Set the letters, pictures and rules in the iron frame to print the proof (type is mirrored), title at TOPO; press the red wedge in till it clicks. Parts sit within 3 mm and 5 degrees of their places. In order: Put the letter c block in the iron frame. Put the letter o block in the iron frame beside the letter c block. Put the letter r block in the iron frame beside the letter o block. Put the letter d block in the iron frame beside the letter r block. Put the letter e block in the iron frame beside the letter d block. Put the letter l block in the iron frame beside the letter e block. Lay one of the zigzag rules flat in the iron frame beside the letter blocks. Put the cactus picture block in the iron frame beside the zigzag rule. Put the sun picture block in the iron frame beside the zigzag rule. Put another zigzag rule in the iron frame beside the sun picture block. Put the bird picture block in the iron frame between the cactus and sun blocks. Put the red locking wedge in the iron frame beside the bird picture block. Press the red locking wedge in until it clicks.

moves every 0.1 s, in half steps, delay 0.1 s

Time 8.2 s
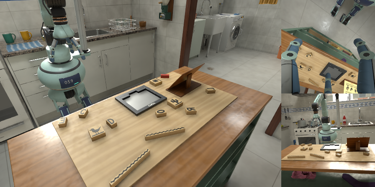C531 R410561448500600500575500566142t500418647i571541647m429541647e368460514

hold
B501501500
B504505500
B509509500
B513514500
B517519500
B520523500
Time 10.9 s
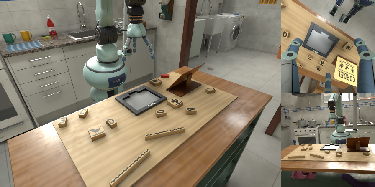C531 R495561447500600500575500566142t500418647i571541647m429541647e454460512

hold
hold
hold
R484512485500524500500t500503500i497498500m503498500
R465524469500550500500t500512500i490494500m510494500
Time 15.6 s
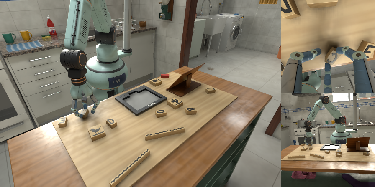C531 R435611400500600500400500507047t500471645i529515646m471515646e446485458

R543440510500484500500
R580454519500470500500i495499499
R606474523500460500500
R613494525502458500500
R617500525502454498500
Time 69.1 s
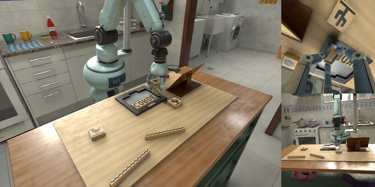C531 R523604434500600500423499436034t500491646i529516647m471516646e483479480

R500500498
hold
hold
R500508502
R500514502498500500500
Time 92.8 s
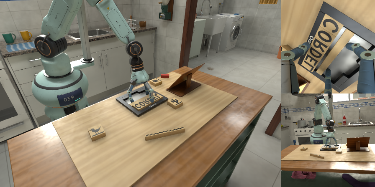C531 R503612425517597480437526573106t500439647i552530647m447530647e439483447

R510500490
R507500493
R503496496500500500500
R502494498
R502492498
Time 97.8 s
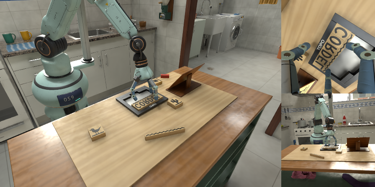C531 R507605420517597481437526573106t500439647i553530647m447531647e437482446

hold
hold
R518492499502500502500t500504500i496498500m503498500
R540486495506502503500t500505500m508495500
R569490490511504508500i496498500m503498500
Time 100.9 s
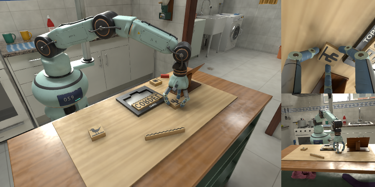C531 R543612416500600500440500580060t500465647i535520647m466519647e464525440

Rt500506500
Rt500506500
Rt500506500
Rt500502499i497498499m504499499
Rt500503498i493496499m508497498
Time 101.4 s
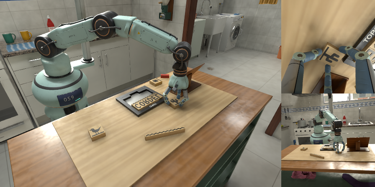C531 R543612416500600500440500580056t500474647i536521647m465519647e464525440

hold
Rt500504499i493496499m508496499
Rm507497499
hold
hold
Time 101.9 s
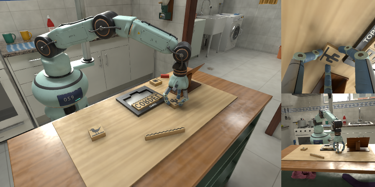C531 R543612416500600500440500580052t500475646i535519647m467518647e464525440

R500472500500506500500
R496446501500518500500
R484440511500550500500
R470454521500584500500
R462472528500598500500
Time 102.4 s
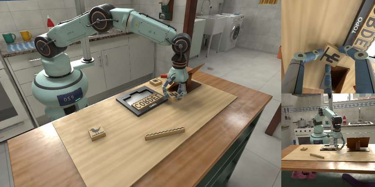C531 R541602417500600500464500593052t500475646i535519647m467518647e462518441

R458490529500600500500
R458498529500600500500i492498499
R460498529502602500500
R462498528502602500500
R463500526502604500500
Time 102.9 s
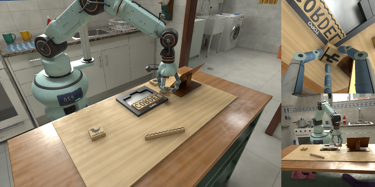C531 R530599425501600500556500583052t500475646i534520647m466518647e454501444

R463500526502602500500
R460500527502602500500
R460500527502600502500
R460500529502602502500
R458498529500602500500
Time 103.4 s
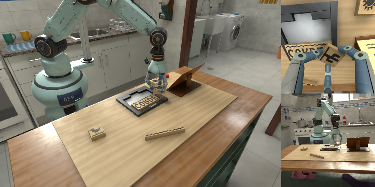C531 R519600432500600500600500501052t500475646i534520647m466518647e447492447

R456500531500598500500
R456502531502588500500
R460506527502574500500
R467512523500548500500
R477518516500522500500
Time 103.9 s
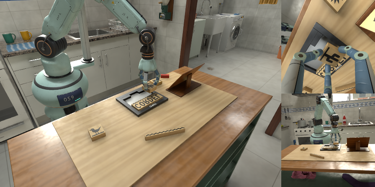C531 R507601440500600500570500428052t500476646i534520647m466518647e441484451

R490514508500508502500
R498510502
R500506500502500500500
hold
hold
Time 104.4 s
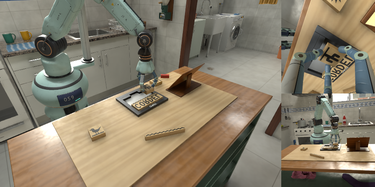C531 R505604442500600500565500424052t500476646i534520647m466518647e441484451

R500500498
hold
R500500500
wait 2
R504506501498496500500
R506512501498494500500
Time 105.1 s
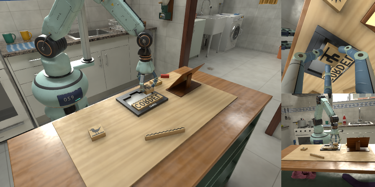C531 R505604442500600500565500424052t500476646i534520647m466518647e441484451

R504520501
R500524500
R500524498
R504520499
R506512499
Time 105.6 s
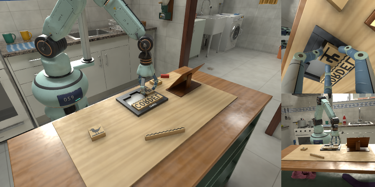C531 R506609442500600500567500426052t500476646i534520647m466518647e444487451

R506504499
R504500499
R502500500
Rt500502499i493497498m508499498
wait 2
Rt500501499i496499499m504500499
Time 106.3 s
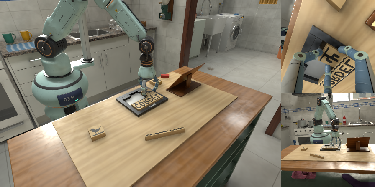C531 R507611442500600500567500426053t500475646i534519647m466518646e445488450

Rt500501500i500500501m500500501
Rt500498500i502501500m498501500
Rt500496500i504502500m497502500
Rt500483500i509506500m492506500
Rt500474500i515509500m484511500
Rt500479500i510506500m488508500
Rt500488500i503502500m496504500
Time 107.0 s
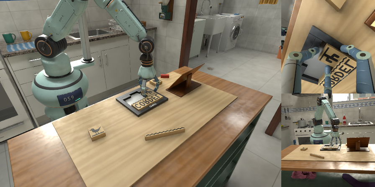C531 R507611442500600500567500426075t500460647i542524647m458523647e445488451

Rm503499499
hold
R500486500
R502462502500502500500m501500500
R509454518500522500500
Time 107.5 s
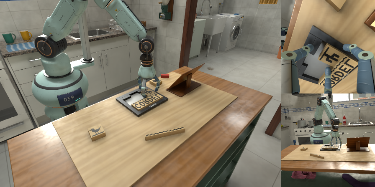C531 R507610442500600500567500426088t500448647i546526647m455526646e444488451

R520466544500558500500
R530482560500582500500
R531494563502588500500
R530500558502590500500
R526502556500592500500
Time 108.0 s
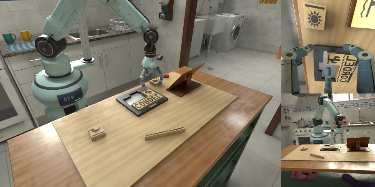C531 R513602453500600500519500402088t500448647i545526647m455526646e444486456

R526500556500592500500
R528500558500590498500
R528502556500582498500
R527502554500570498500
R522506545502550500500
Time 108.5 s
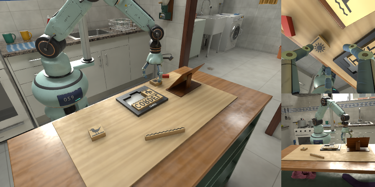C531 R520602469500600499439499421088t500448647i545526647m455526646e449490464

R516512533502528500500
R509512518500512500500
R503506507
hold
R500502500
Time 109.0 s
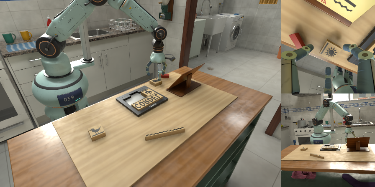C531 R524604476499600500421499439088t500448647i545526647m455526646e453494468

hold
hold
hold
R500512498t500505500i496498499m504497500
R500526498500502500500
R500532498t500505500i496498500m504497500
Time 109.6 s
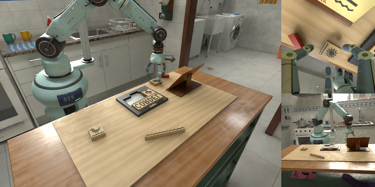C531 R524606476500600500421500438085t500450647i544526647m456525646e453494468

R500528500t500505500i496497500m504498500
R498520500t500505500i496497500m504498500
R498514500t500505500i496497500m504498500
Rt500505500i496497500m504498500
Rt500505500i496498500m504498500
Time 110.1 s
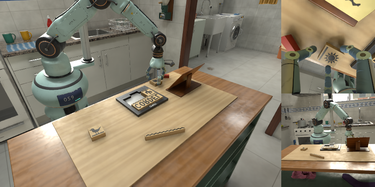C531 R524612476499600500421499439071t500458647i538522647m462522646e455497468

Rt500505500i496498500m504498500
Rt500505500i496498500m504498500
Rt500505500i496498500m504498500
Rt500505500i500501500m500501500
Rt500505500i500501500m500501500
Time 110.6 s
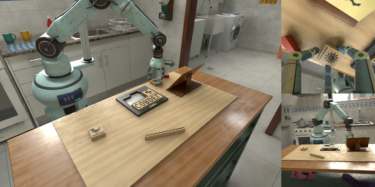C531 R524612476500600500421500439060t500465647i535519647m465520647e456497468

Rt500505500
Rt500505500
Rt500505500
Rt500505500
Rt500502499i497498499m503498499
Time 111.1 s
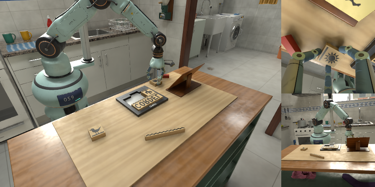C531 R524612476500600500421500439057t500472647i535521647m465521647e456497468

Rt500503498i493496498m507496498
hold
Rt500503499i493497499m507497499
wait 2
R500468500500498498500
R495440493500490500500i493498499
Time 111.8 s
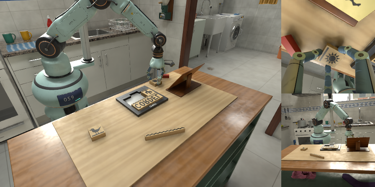C531 R524612476500600500421500439054t500474646i534519646m466519646e456497468

R474438465500464500500m507498499
R451454434500438500500
R436474413500420500500
R428492404500408502500
R428500404500404502500
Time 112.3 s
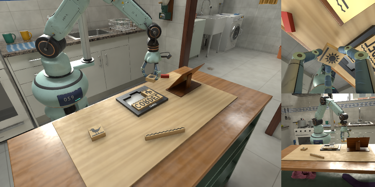C531 R515599463501600500454501411054t500474646i534519646m466520646e444485461

R426500401498400502500
R424500401498402500500
R428500406500410502500
R436502413500424502500
R446506427498442502500
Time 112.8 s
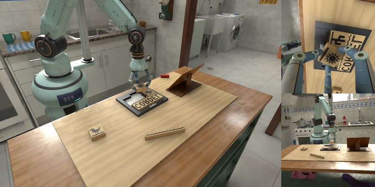C531 R495599437500600501540500408054t500474646i534519646m466520646e432478449

R462512450498468502500
R477518471500486502500
R492516486500494500500
R499512496498498500500
hold
